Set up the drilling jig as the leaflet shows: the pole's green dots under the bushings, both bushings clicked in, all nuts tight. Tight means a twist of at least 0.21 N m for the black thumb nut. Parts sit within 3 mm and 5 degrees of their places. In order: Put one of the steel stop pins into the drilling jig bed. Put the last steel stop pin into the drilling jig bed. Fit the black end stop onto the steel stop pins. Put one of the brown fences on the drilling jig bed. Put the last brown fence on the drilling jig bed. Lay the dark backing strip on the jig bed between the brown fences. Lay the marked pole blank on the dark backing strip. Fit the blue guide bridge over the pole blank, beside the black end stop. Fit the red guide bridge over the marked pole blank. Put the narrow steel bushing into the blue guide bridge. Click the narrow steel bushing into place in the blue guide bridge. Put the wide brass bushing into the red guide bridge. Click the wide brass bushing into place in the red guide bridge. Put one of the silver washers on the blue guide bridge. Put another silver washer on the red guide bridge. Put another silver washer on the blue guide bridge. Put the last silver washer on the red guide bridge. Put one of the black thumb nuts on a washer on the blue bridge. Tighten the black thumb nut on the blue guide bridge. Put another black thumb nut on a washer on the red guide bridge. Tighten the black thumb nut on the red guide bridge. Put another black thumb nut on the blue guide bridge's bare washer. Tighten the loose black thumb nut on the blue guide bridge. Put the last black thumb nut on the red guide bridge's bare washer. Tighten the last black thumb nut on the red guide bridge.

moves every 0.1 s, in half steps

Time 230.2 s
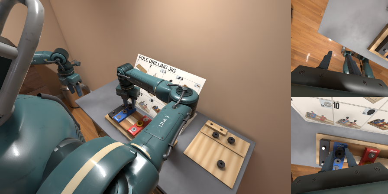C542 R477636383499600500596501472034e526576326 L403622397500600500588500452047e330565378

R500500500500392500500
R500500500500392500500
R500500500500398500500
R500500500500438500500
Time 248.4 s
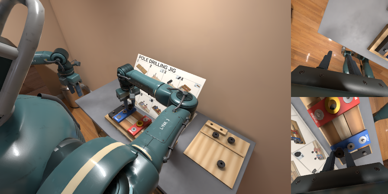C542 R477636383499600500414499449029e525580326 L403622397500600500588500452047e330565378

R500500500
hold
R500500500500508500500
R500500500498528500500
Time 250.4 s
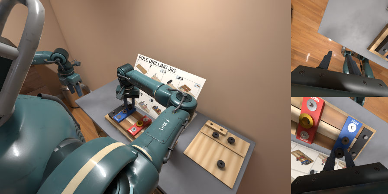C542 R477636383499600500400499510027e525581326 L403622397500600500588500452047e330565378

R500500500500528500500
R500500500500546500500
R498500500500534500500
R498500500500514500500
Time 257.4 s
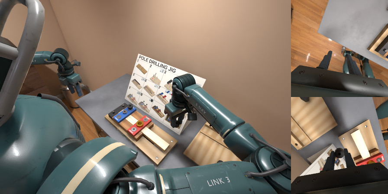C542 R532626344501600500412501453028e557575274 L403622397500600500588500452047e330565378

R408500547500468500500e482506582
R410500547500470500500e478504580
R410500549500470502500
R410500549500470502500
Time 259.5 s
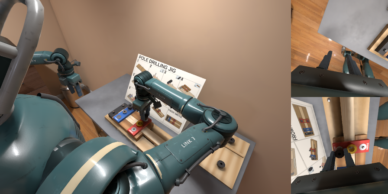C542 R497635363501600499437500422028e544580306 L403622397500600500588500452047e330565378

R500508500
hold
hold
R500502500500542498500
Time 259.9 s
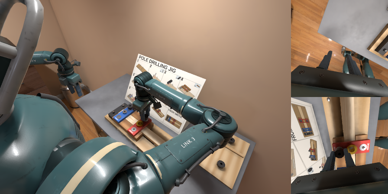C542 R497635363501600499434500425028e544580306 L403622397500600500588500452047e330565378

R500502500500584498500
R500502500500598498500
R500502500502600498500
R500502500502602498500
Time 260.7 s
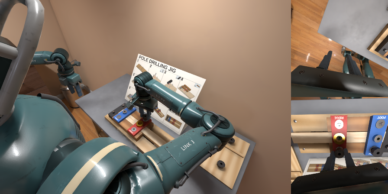C542 R498635363501600499421501562027e544584306 L403622397500600500588500452047e330565378

R498502500500600500500
R498502502502600500500
R498500502502598498500
R498500502502600500500
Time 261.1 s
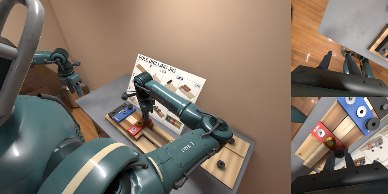C542 R498635363501600499486501599027e543586306 L403622397500600500588500452047e330565378

R500500502502600500500
R498500502502598500500
R500500502502592500500
R500500502502558498500
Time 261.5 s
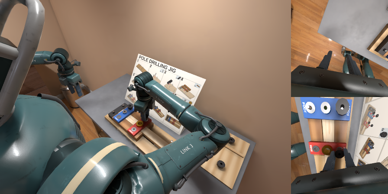C542 R498635363501600498553501585027e543589305 L403622397500600500588500452047e330565378

hold
hold
hold
R500500502500500500510
R500500502500500500508
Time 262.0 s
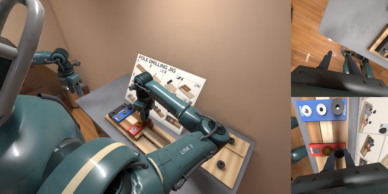C542 R498635363501600498556501583027e542590305 L403622397500600500588500452047e330565378

hold
hold
R500500500502476500500
R500500500500432500500
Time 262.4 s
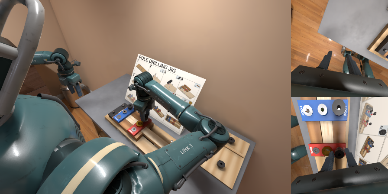C542 R497635363501600499554501584035e543590305 L403622397500600500588500452047e330565378

R500500500498402500500
R500500500498392500500
R500500500500392502500
R500500500500392502500
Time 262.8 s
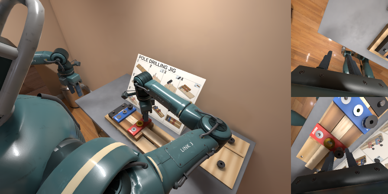C542 R497635363501600499473501596035e543587306 L403622397500600500588500452047e330565378

R500500498500392500500
R500500498498392500500
R500500500498392502500
R500500500500392502500
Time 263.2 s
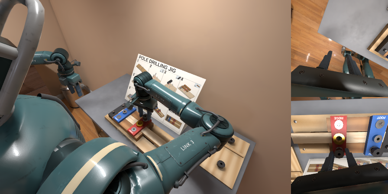C542 R497635363501600499416502554035e544584306 L403622397500600500588500452047e330565378

R502500500500392500500e504482501
R500500500498392500500
R498500500498392502500
R500500500500392502500
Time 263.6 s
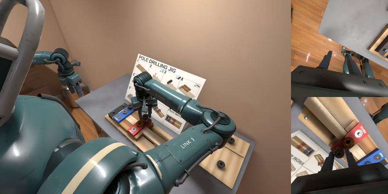C542 R497635363501600499406501465035e544581306 L403622397500600500588500452047e330565378

R502500500500394502500
R500500500498394502500
R500500500498392500500
R500500500500392500500
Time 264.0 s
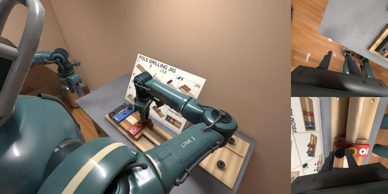C542 R497635363501600499462499407035e544580306 L403622397500600500588500452047e330565378

R500500500500392502500
R500500500498392502500
R500500500498392500500
R498500500498392502500
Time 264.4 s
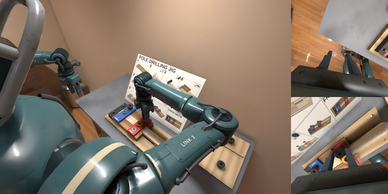C542 R498635363501600499533499406035e545578306 L403622397500600500588500452047e330565378

R500500500498392502500
R500500500500392502500
R500500500500392502500
R500500500498392500500
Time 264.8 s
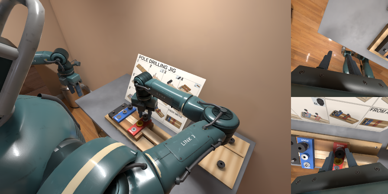C542 R497635363501600499595499470035e545577306 L403622397500600500588500452047e330565378

R500500500498392500500
R500500500500392502500
R502500500500416502500
R500500500500460500500e500488502
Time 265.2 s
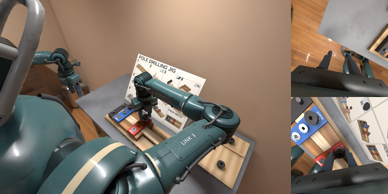C542 R497635363501600499590500544035e545576307 L403622397500600500588500452047e330565378

hold
R500498500
hold
R500500500500500500465
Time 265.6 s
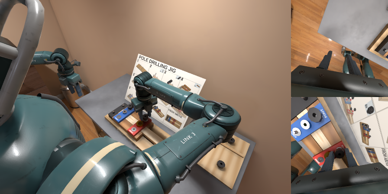C542 R497635363501600499588500548035e545575307 L403622397500600500588500452047e330565378

hold
hold
hold
R500500500500526500500
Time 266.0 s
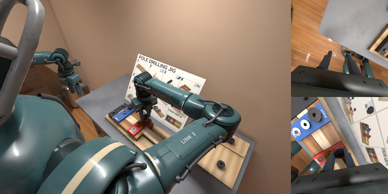C542 R497635363501600499588500548028e545575307 L403622397500600500588500452047e330565378

R500500500500570500500
R500500500500598498500
R500500500500606498500
R500500500502606498500
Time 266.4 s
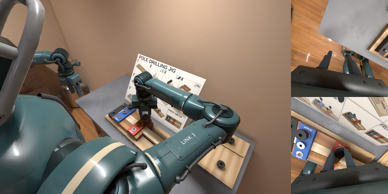C542 R498635363500600498599499484028e545576307 L403622397500600500588500452047e330565378

R500500500502608498500
R500500500500608498500
R498500500500608498500
R498500500501608496500
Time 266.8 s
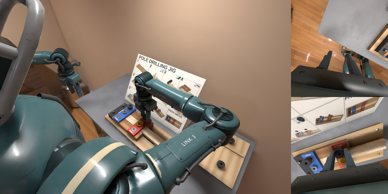C542 R498635363500600499555499417028e545578306 L403622397500600500588500452047e330565378

R498500500501608496500
R498500500500608498500
R498500500500606500500
R498500502502608500500
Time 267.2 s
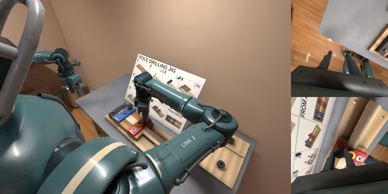C542 R498635363501600499476499403028e544580306 L403622397500600500588500452047e330565378

R498500502502608498500
R498500502502608498500
R498500502502608498500e500502500
R498500502502608498500
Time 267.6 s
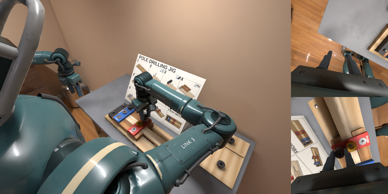C542 R498635363501600498412500452028e544581306 L403622397500600500588500452047e330565378

R500500502502608498500
R500500502502608498500
R500500502502608498500
R500500502503608496500
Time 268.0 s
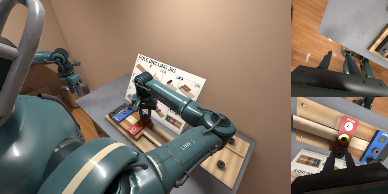C542 R498636363500600498405501532028e544583306 L403622397500600500588500452047e330565378

R500500502503608496500
R500500502502608498500
R500500502500608498500
R500500502500606498500
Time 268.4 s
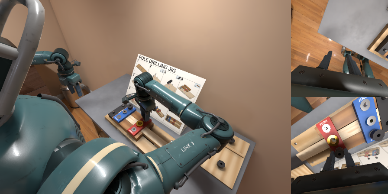C542 R498636363500600499459501591028e544586305 L403622397500600500588500452047e330565378

R500500502500608498500
R500498502500608498500
R500498502502608498500
R500498502502584498500
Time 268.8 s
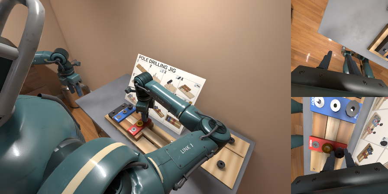C542 R498636363501600499530501595028e543589305 L403622397500600500588500452047e330565378

R500498502500540500500
hold
hold
R500498502502498500510
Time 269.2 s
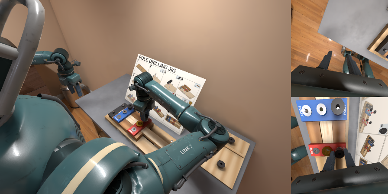C542 R498636363501600498555501583028e542590305 L403622397500600500588500452047e330565378

R500498502502498500507
R500498502500500500500
hold
R500502500500492500500
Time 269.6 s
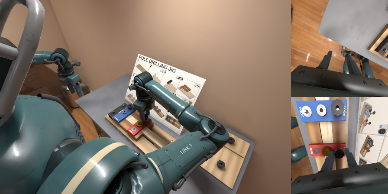C542 R497635363501600499555501583035e542590306 L403622397500600500588500452047e330565378

R500502498500454500500e504488499
R500500498500412500500
R500500500498396502500
R500500500498392502500
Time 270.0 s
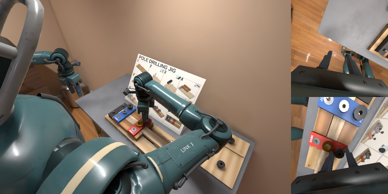C542 R497636363501600499513501599035e543587306 L403622397500600500588500452047e330565378

R500500500500392500500
R500500500500392500500
R500500500498392502500
R500500500498392502500
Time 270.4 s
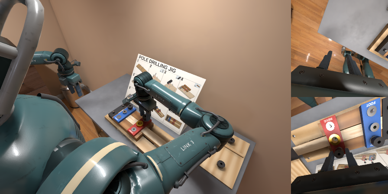C542 R497635363501600499436501577035e544585306 L403622397500600500588500452047e330565378

R500500500500392500500
R500500500500392500500
R500500500498392502500
R500500500498392502500
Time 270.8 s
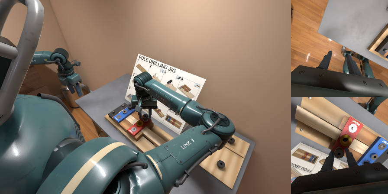C542 R497636363501600498400501495035e544583306 L403622397500600500588500452047e330565378

R500500500500392502500
R500500500500392502500
R500500500500392500500
R500500500500392500500
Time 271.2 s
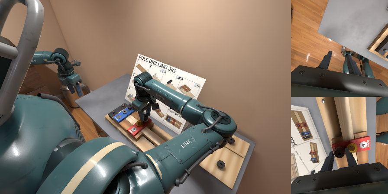C542 R497636363501600499429500430035e544581306 L403622397500600500588500452047e330565378

R500500498498394502500
R500500498498392502500
R500500500498392502500
R500500502498392500500
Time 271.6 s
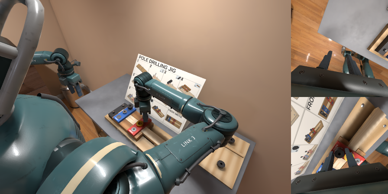C542 R497636363501600499514498401035e544579306 L403622397500600500588500452047e330565378

R500500502500392500500
R500500500500392502500
R502500498498392502500
R500500500498392502500
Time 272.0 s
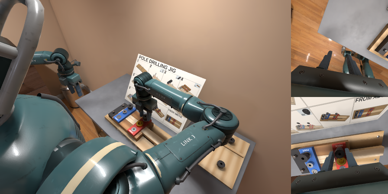C542 R498636363501600499582499443035e545578306 L403622397500600500588500452047e330565378

R500500500498392502500e502486500
R500500500500392500500
R500500500500392500500
R500500500498400502500
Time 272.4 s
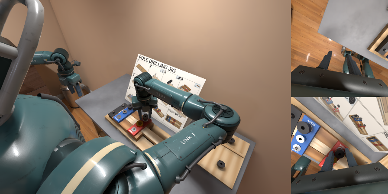C542 R497636363501600499597499523035e545576307 L403622397500600500588500452047e330565378

R500500500498440502500
R500500500500480500500
hold
hold
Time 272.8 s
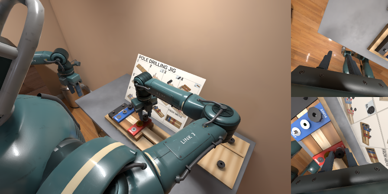C542 R497635363501600499588500548035e545575307 L403622397500600500588500452047e330565378

R500500500500500500465
hold
hold
hold
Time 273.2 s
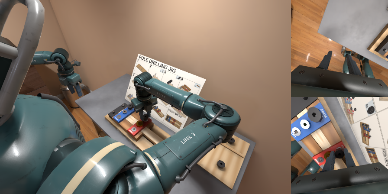C542 R497635363501600499588500548028e545575307 L403622397500600500588500452047e330565378

R500500500500524500500
R500500500500568498500
R500500500500600498500
R500500500502608498500
